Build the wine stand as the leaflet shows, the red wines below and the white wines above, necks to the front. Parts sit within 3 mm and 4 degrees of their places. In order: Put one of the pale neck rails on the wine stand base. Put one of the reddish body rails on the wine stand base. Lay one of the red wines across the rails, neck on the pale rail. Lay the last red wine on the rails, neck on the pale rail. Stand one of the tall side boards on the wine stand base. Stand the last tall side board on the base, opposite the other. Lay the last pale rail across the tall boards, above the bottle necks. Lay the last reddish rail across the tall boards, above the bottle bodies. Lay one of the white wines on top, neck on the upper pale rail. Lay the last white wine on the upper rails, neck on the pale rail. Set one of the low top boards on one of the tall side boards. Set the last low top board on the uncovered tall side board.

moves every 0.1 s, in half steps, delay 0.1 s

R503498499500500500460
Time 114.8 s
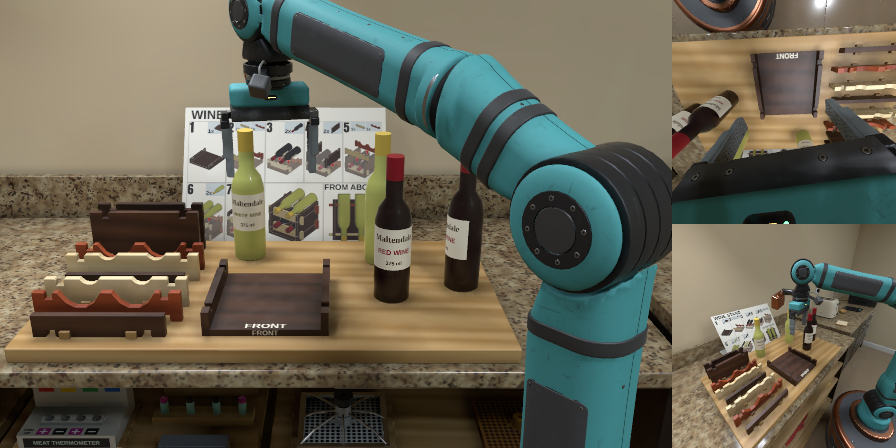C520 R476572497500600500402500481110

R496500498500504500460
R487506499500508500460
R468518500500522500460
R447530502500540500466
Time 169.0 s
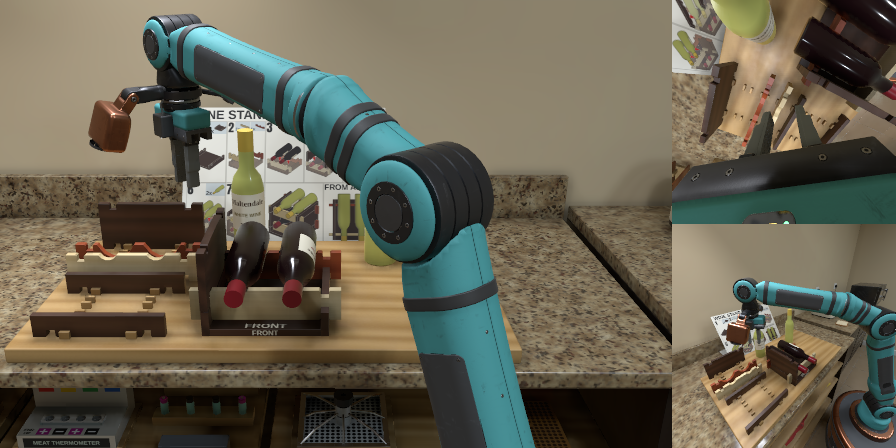C520 R435587532500600500559500419031

R406536628501572503500
R410538618501566503500
R420540605500560500500
R435542583500550500500
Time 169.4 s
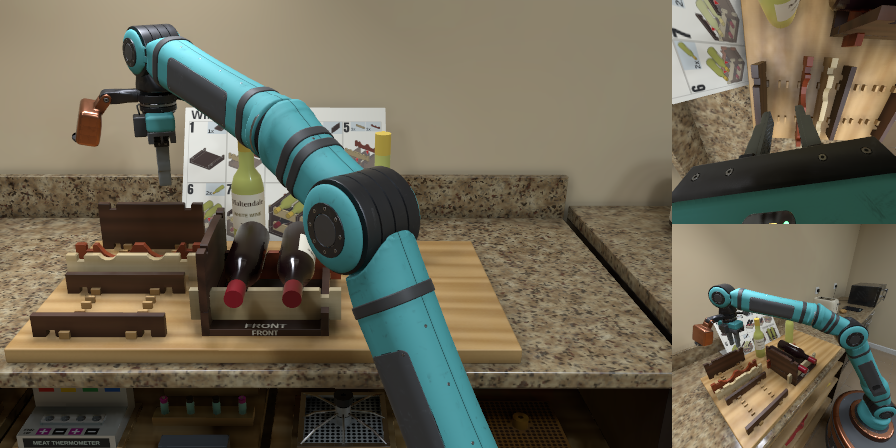C520 R420593553500600500523500403031

R453542561500542500500
R473538534502528501500
R490530513
R499518502
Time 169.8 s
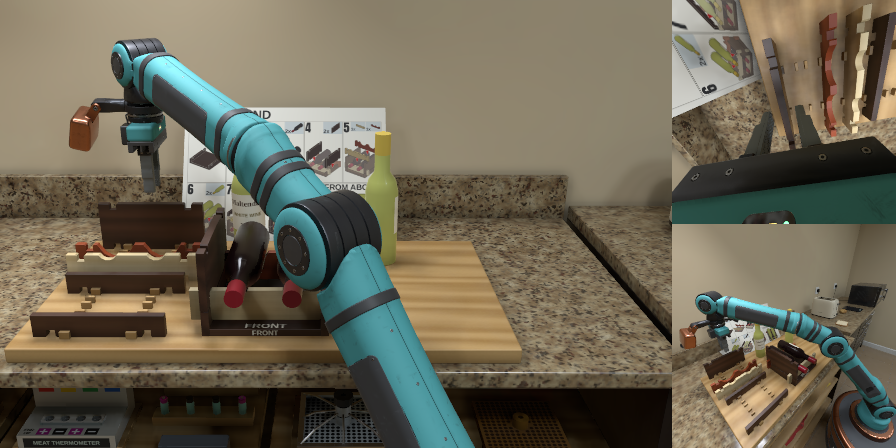C520 R413600563500600500501500400031

R501508498
hold
hold
hold
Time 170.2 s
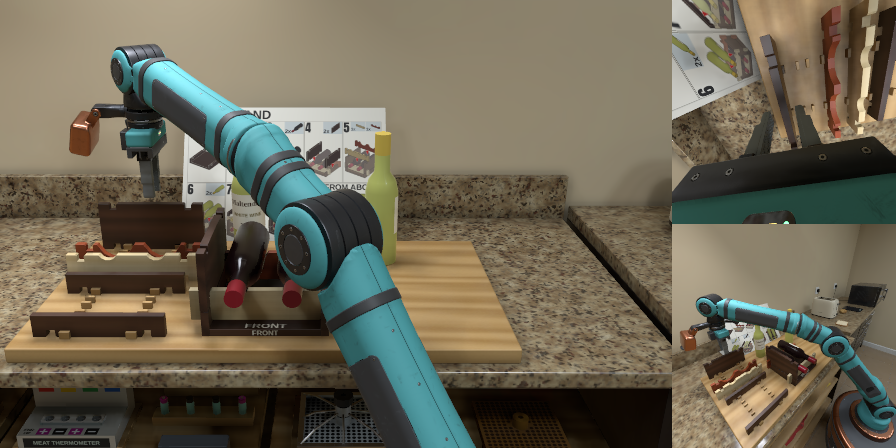C520 R412602563500600500500500400031

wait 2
R503510499
R504526500
R504554500
R504570500
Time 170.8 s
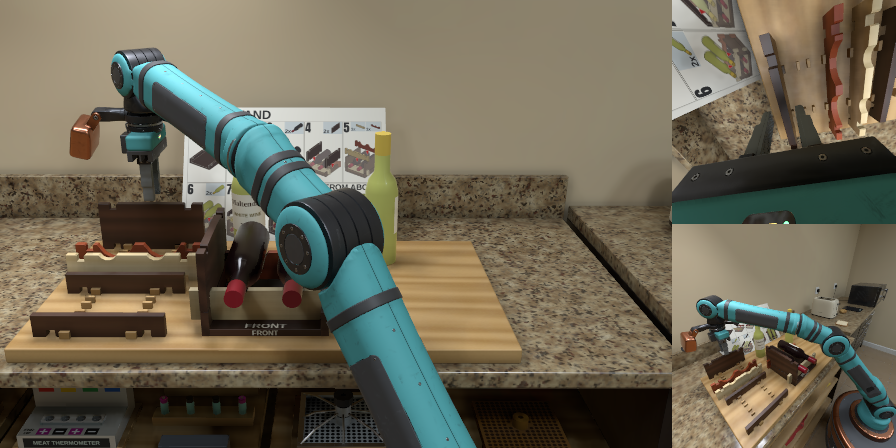C520 R412605563500600500500500400031

R503568497
R503554497
R503532497
R503514499499500502468
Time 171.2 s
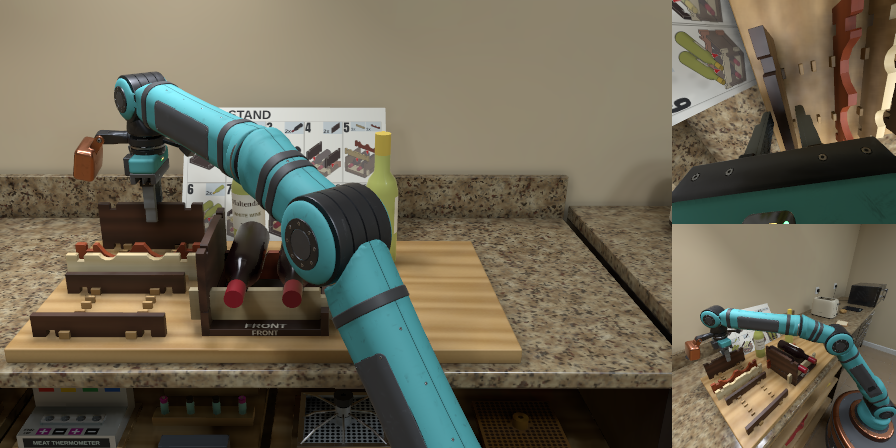C520 R413615563500600500500500400031

hold
hold
hold
R501494498
R501482498
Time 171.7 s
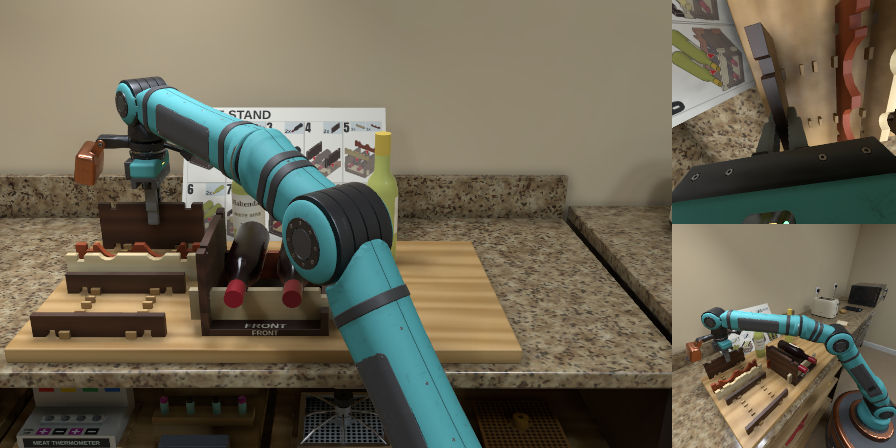C520 R413617563500600500500500400011

R502464496
R504430495500498500500
R506400490500494500500
R515370474500490500500
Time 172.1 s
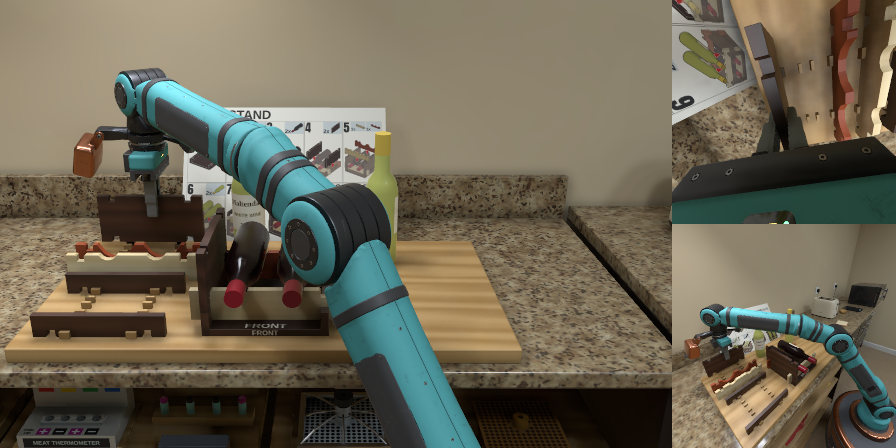C520 R413611563500600500500500400011

R527354455500484500500
R544354425500478500500
R558366401500472500500
R571392380500468500500
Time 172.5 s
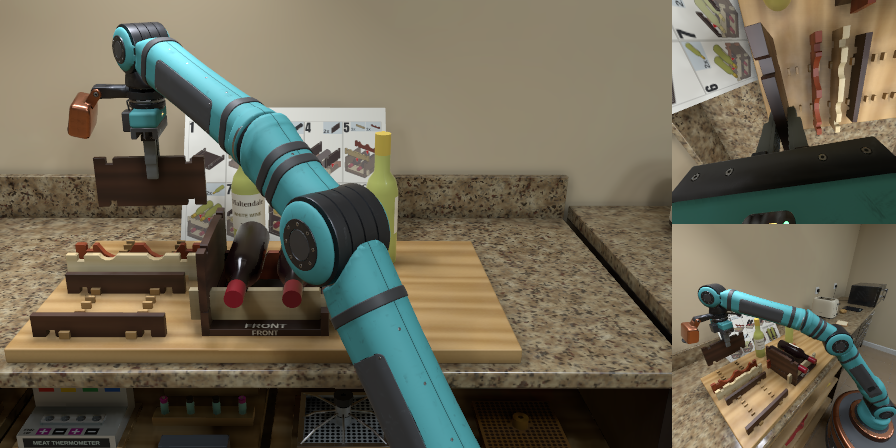C520 R417590556500600500509500400011

R581414367500466500500
R591438360500464500500
R597454356500462500500
R601468356500460500500
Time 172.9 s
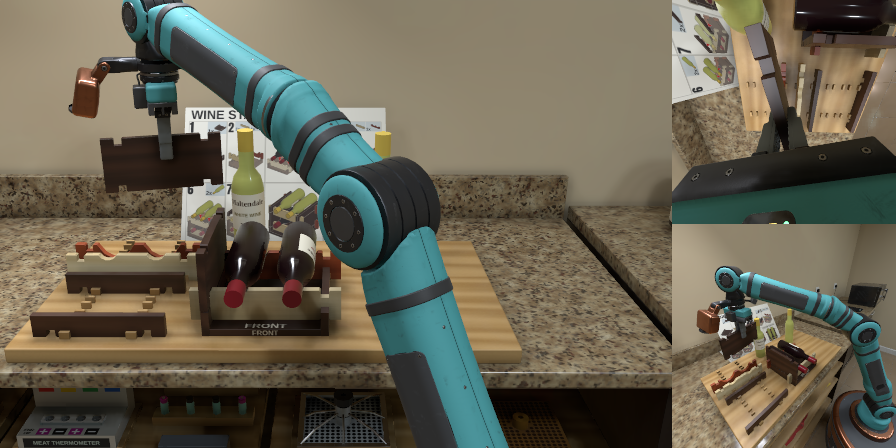C520 R429577535500600500528500404011

R604478355500458500500
R608490359500456500500
R612498360499454502500
R618506367499450502500
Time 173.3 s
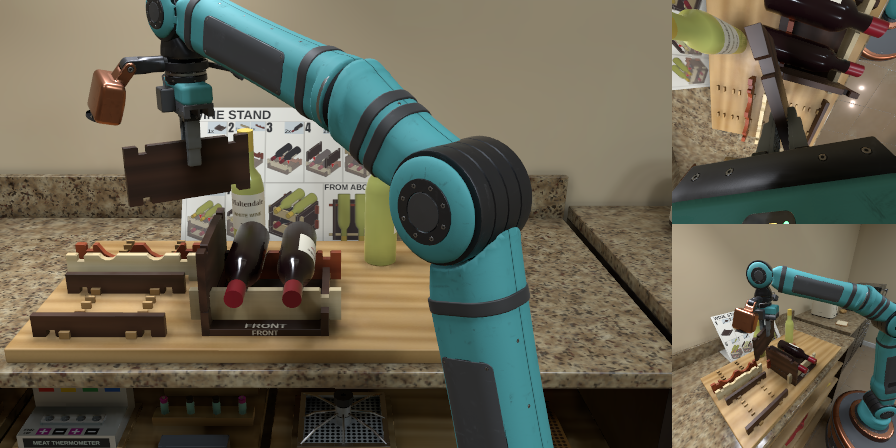C520 R445574513500600501550501413011

R623512371499446502500
R629518382500440500500
R635524398500436500500
R640528424499428497500
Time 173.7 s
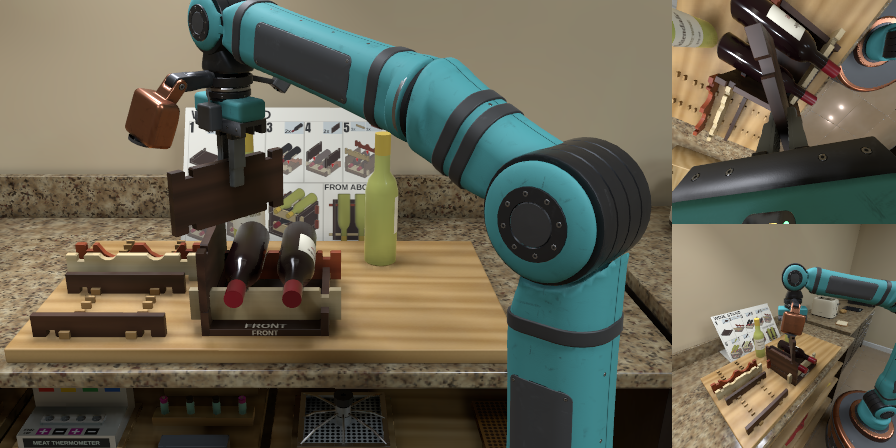C520 R464576493499600501573501432011

R639534456499422497500
R630538504499420497500
R615542546501420498500
R589548582501430498500
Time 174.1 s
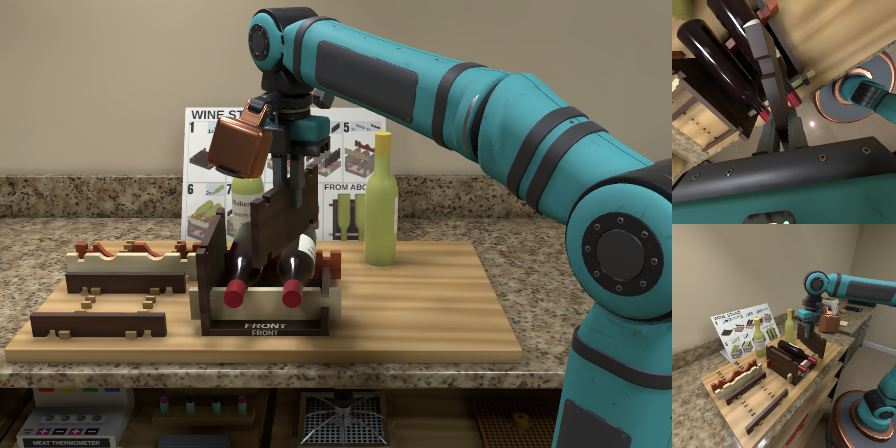C520 R485582487499600500595501468011

R565556599501442498500
R539564588501464498500
R521568563501480498500
R510556534
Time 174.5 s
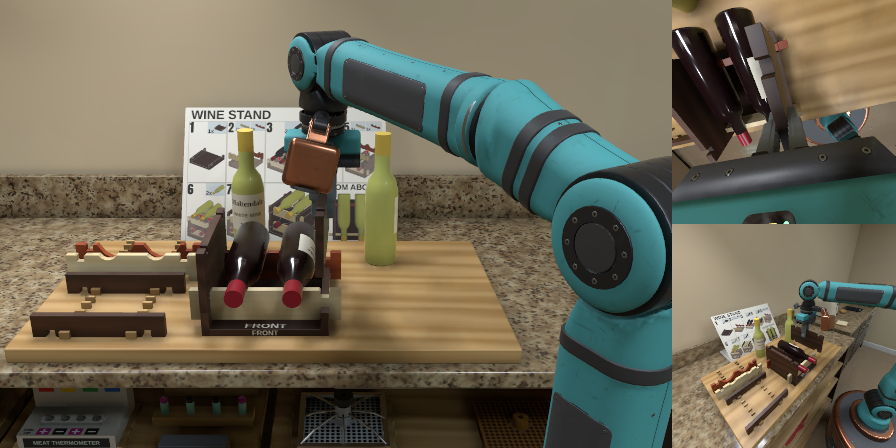C520 R496592501499600500600501499011

R503542514
R502522505
hold
hold
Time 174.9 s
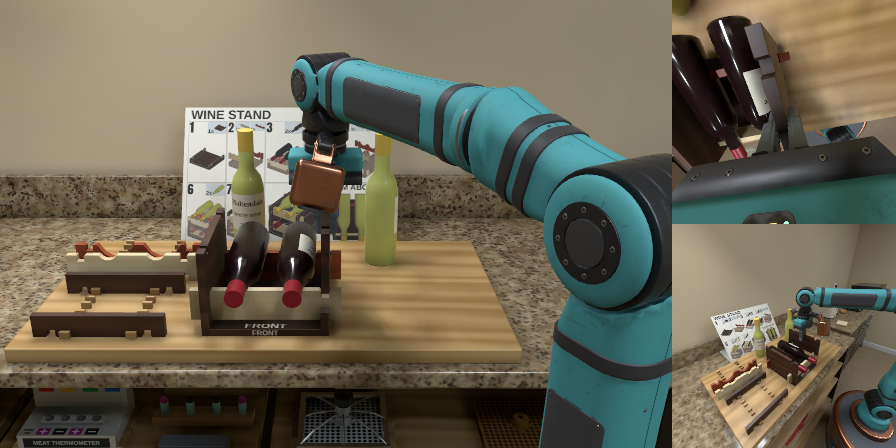C520 R496599504500600500600500500011

hold
R501498498
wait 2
R501500498
R501504498
R501508498
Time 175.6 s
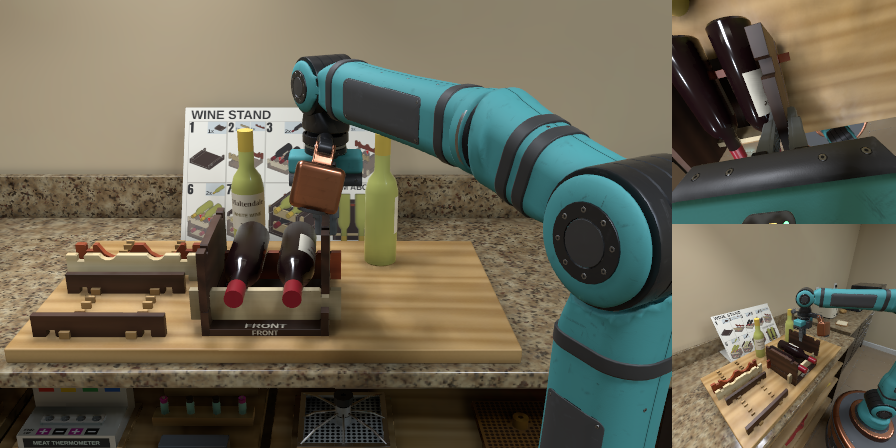C520 R496599504500600500600500500011

R500512500
R500512500
R500512500
R501512498
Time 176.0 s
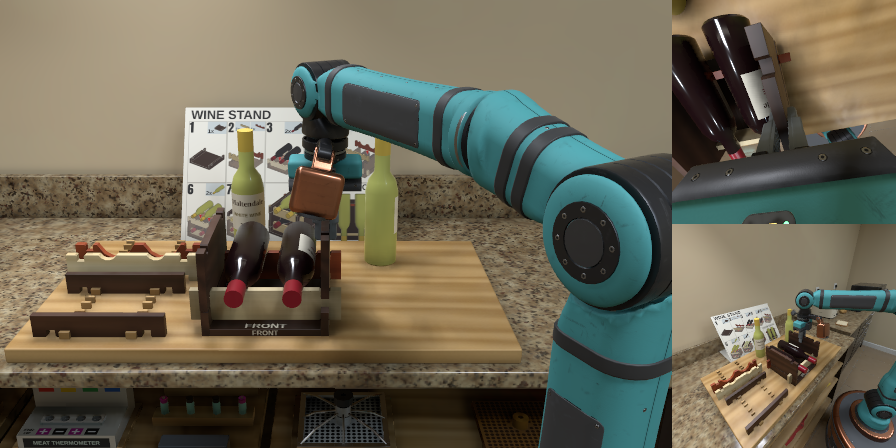C520 R496601504500600500600500500011

R501512498
R502514496
R501514498
R501514498
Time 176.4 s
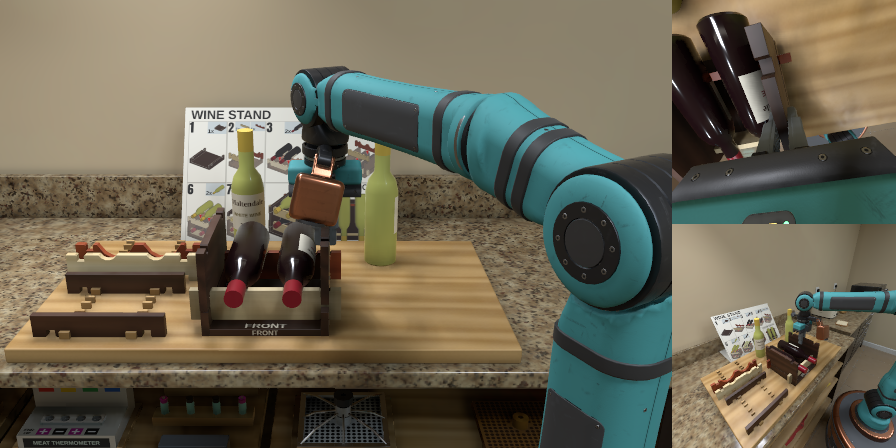C520 R496604504500600500600500500011

R501514498
R501512498
hold
hold
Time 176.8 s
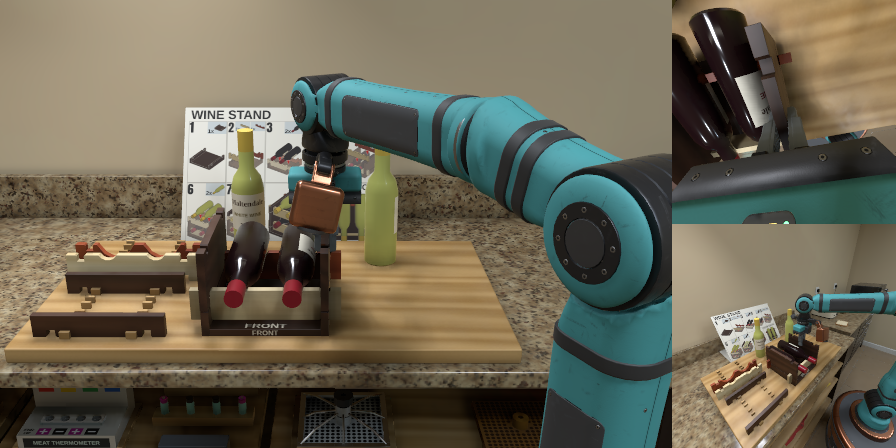C520 R496606504500600500600500500011

R501500498500500500500
hold
hold
R501500498500500500512
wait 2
R503496499
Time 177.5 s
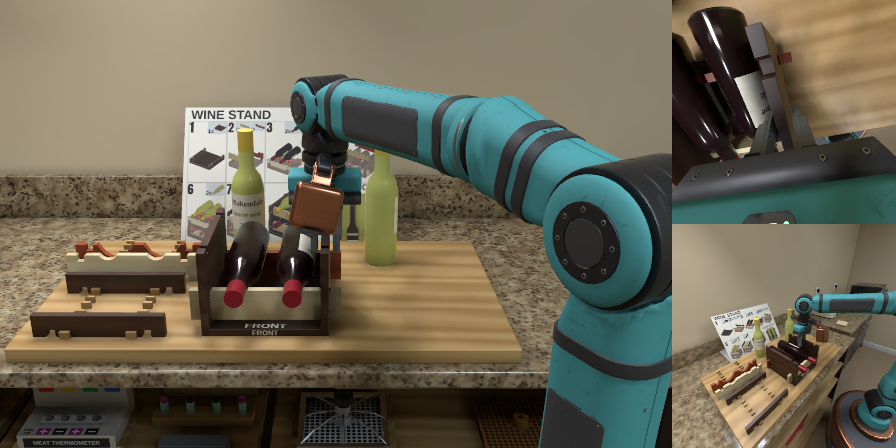C520 R496607504500600500600500500023

hold
R503494499
R501486498
R501470498
R501438498
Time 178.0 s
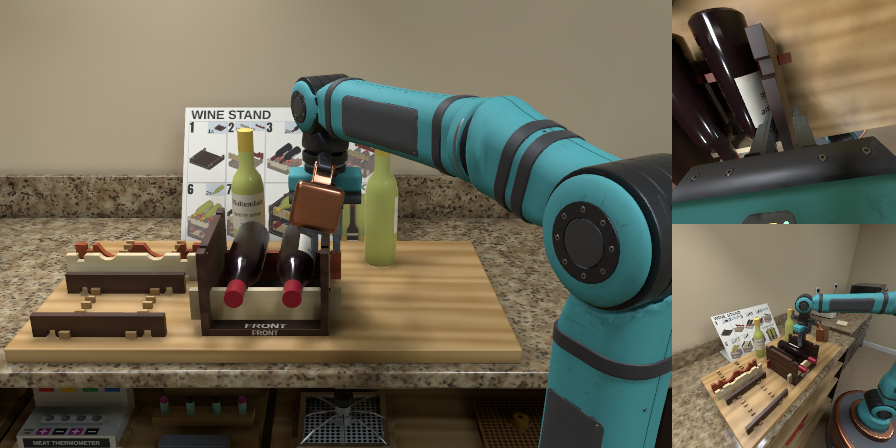C520 R496606504500600500600500500023

R498408499500504500500
R488390504500518500500
R471386512500536500500
R440404525500556500500
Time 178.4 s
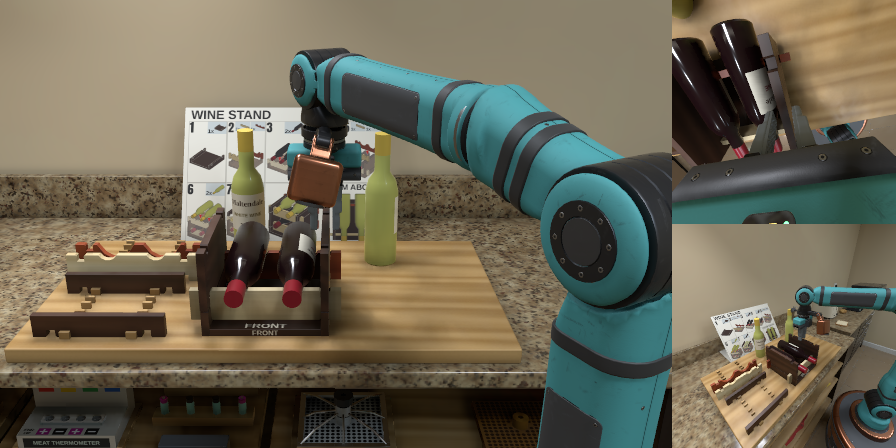C520 R496595504500600500600500498023

R409428536500572500508
R380460543500580500500
R362486545500582500500
R352508545500580500500
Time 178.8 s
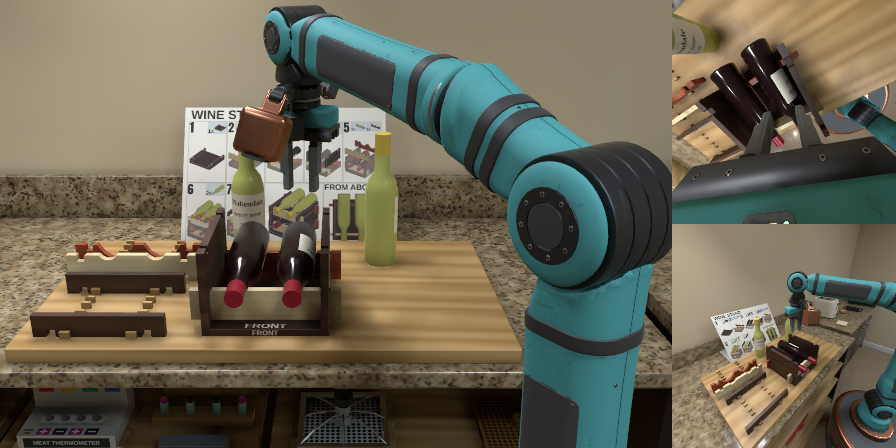C520 R484582509500600500594500465031

R346524542502576501500
R344540541502574501500
R346550538501570503500
R347558536501568503500
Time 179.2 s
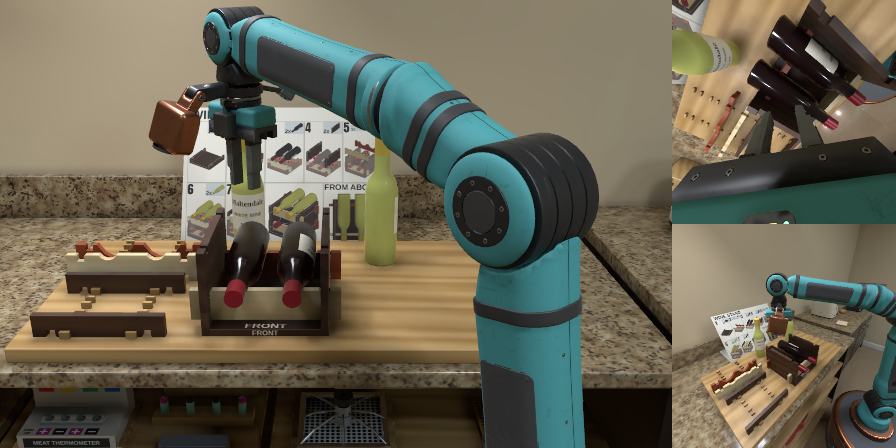C520 R461584516501600500571499429031

R347564534501566503500
R348572532501564503500
R353578530499562502500
R364578524499558502500
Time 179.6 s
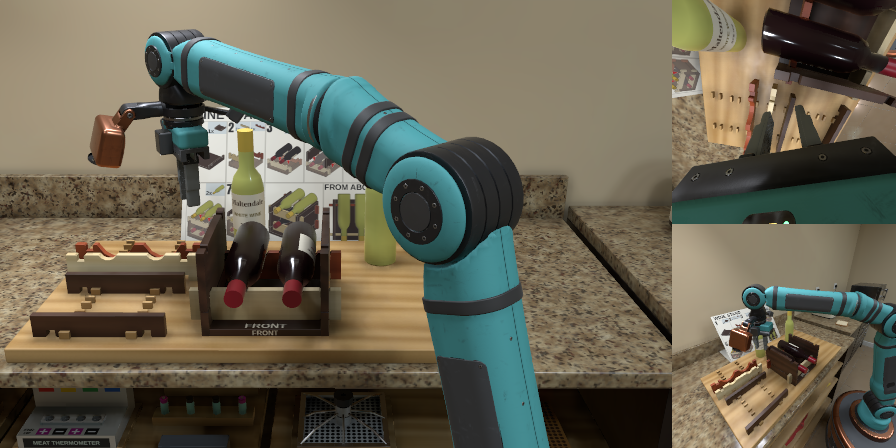C520 R436593522500600500540500409031

R379576521500554500500
R405570515502546501500
R431562510502538501500
R462550504501524503500
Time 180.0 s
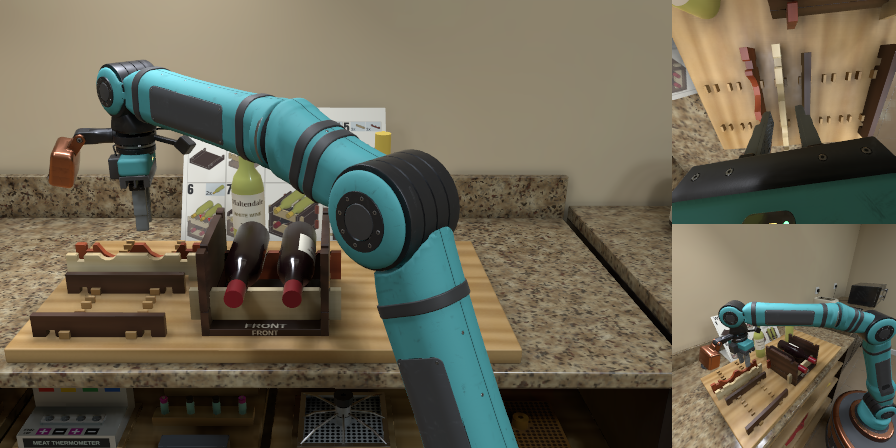C520 R416606526501600499511499401031

R482536501
R496522498
hold
R503502499500500500500
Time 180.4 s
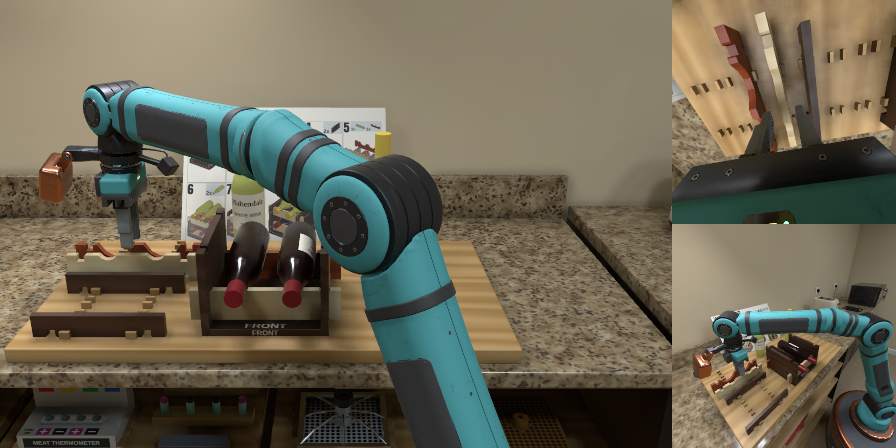C520 R411613527500600500500500400031

hold
hold
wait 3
R503494499
hold
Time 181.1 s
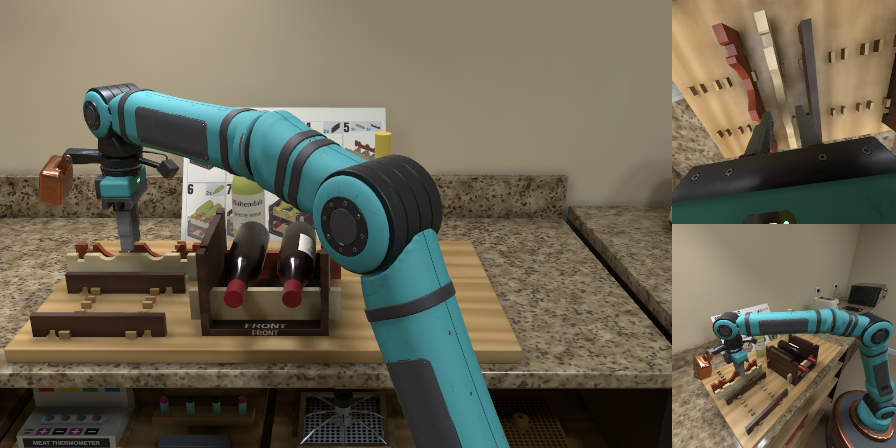C520 R411614527500600500500500400031

hold
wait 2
R503508497
R503522497
R503544497
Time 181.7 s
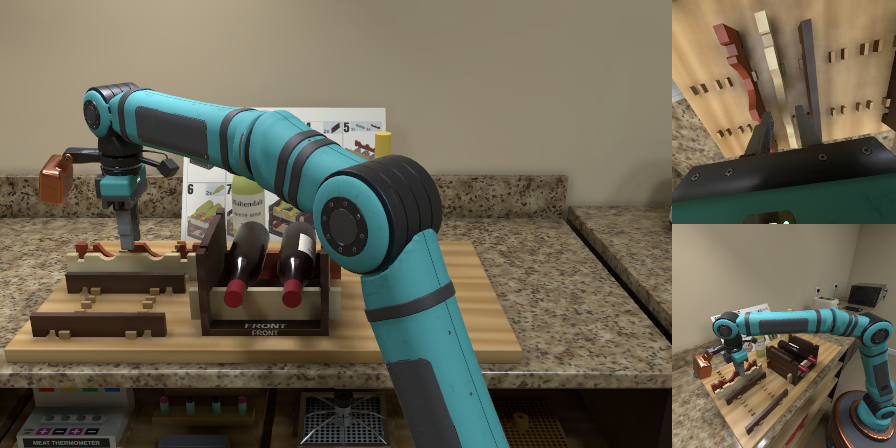C520 R411614527500600500500500400031

R501558498
R501558498
R501546498
hold
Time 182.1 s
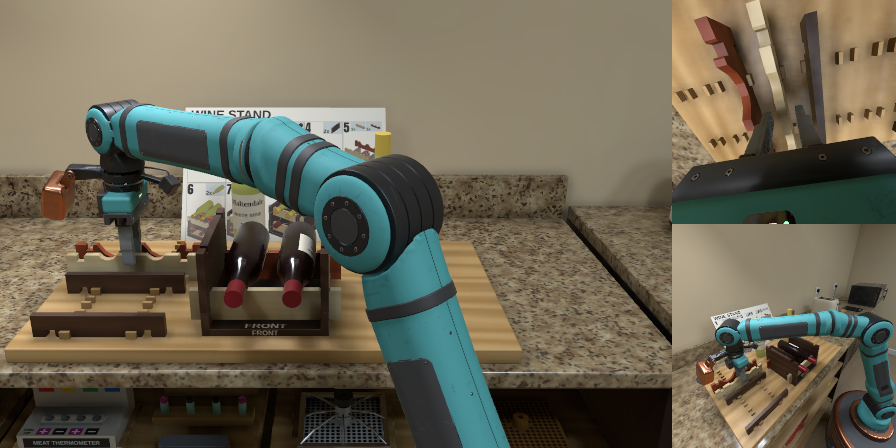C520 R411622527500600500500500400031

R503510499502502501468
hold
hold
R503498499500500500500
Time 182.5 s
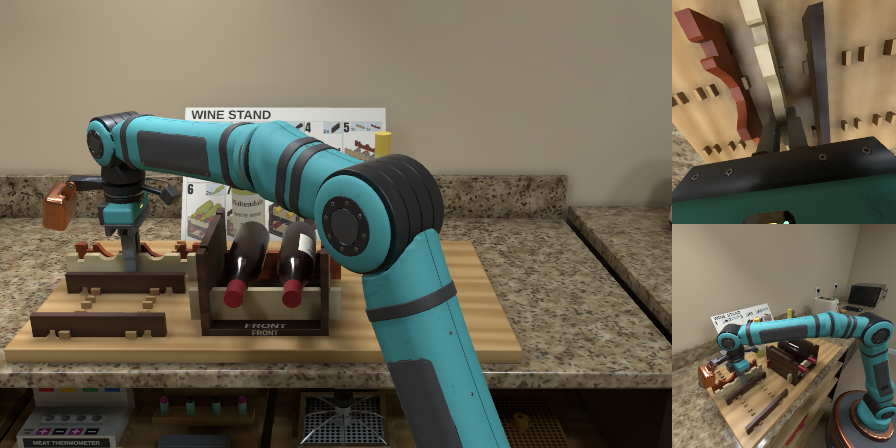C520 R411625527500600500500500400011

R503496499
R503486499
R503470499
R503438497
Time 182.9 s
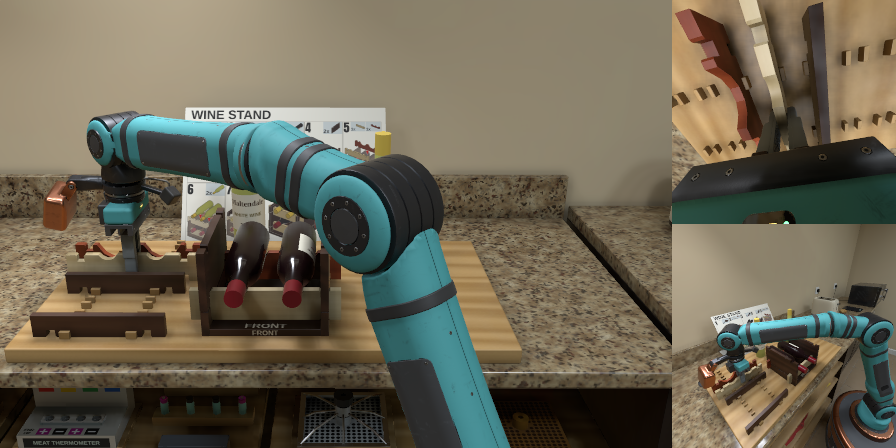C520 R411625527500600500500500400011

R503406497
R507374494
R511352489
R521342481
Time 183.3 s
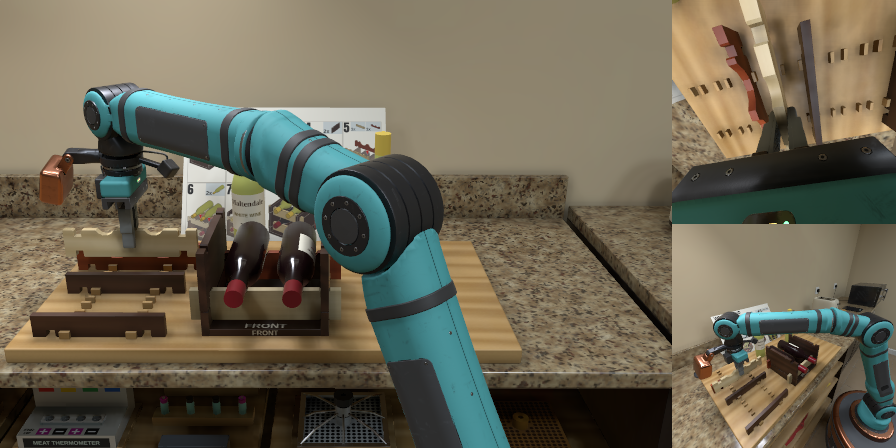C520 R411611526500600500500500400011

R534338471
R553348455
R572362441
R595388427
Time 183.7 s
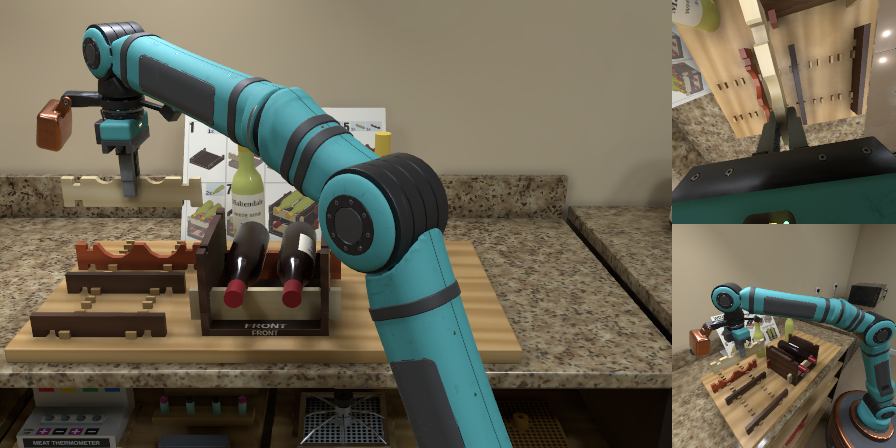C520 R416587522500600500500500400011

R612414417
R626446410
R634472406
R638496408
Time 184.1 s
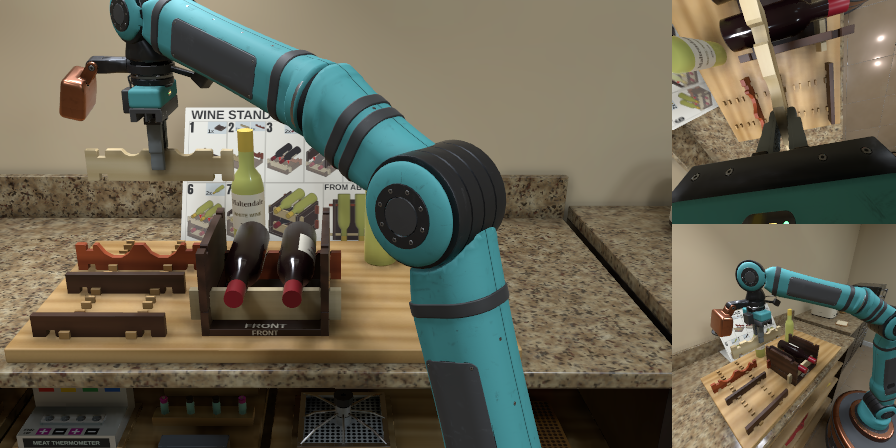C520 R434574509500600500500500400011

R640514409
R638530412
R634540417
R621546427
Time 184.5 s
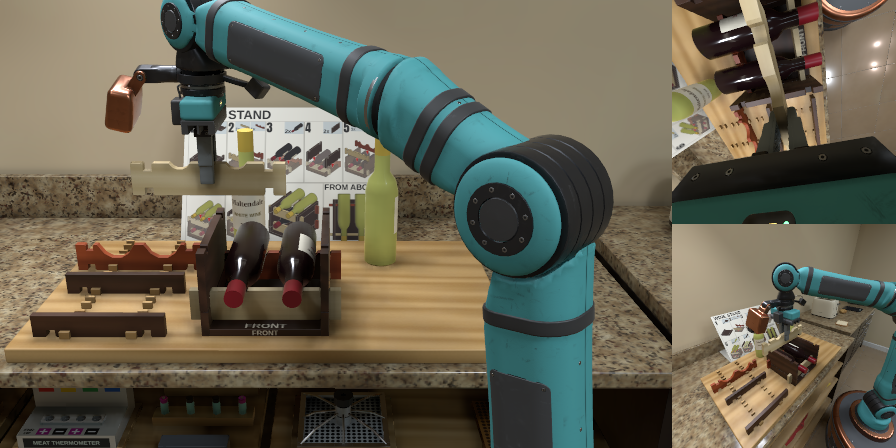C520 R455576495500600500500500400011

R604550437
R578550452
R557550467
R532542481
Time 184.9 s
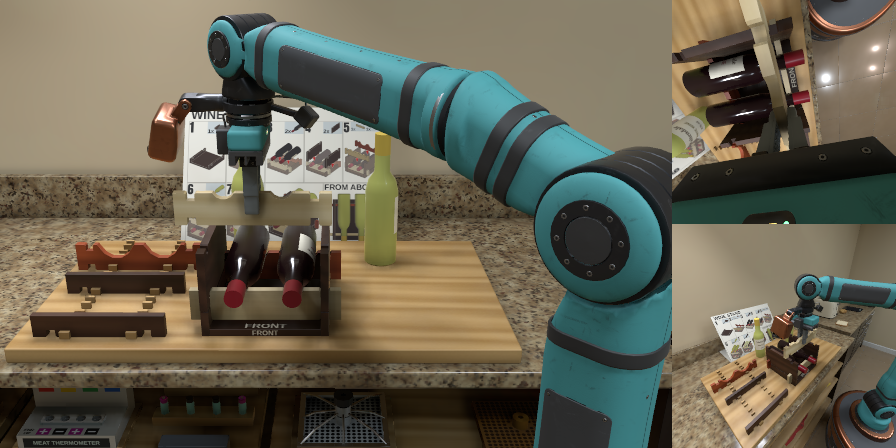C520 R471584486500600500500500400011

R517532490
R506518496
hold
R501500498
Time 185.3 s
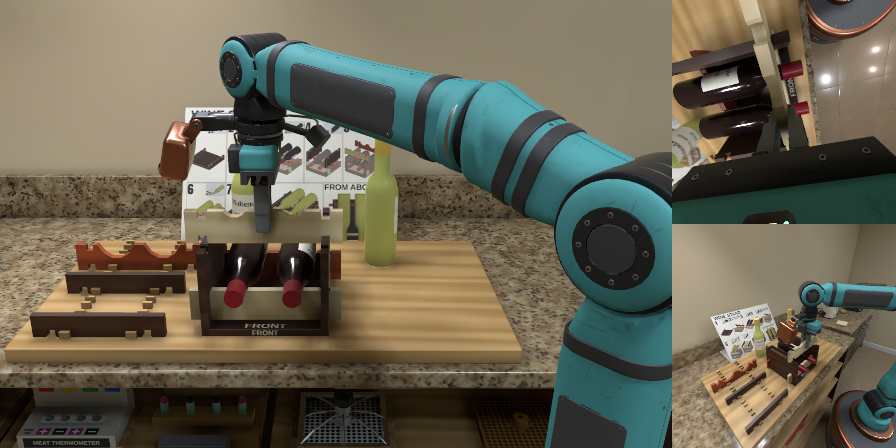C520 R474590484500600500500500400011

hold
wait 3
R503502499500498500500
R503506499
R501512498
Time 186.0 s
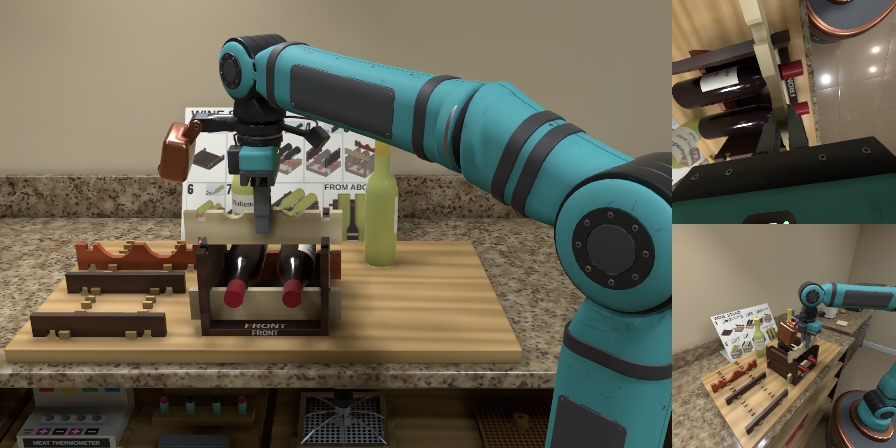C520 R474590484500600500500500400011

R501512498
R501514498
R503512499
R503514499
